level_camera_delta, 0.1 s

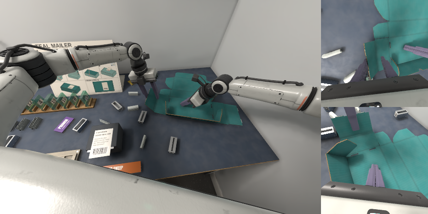R 135 488 407, -38 86 35, 64 -2 76, 0. L -47 448 426, 25 97 -4, 95 -25 -17, 50. Base. Head 12 52. Camera 507, 0 79 62, 100 0 0

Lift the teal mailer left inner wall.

R498516496498499500505 L513500499500500502494 B500500500 E499500
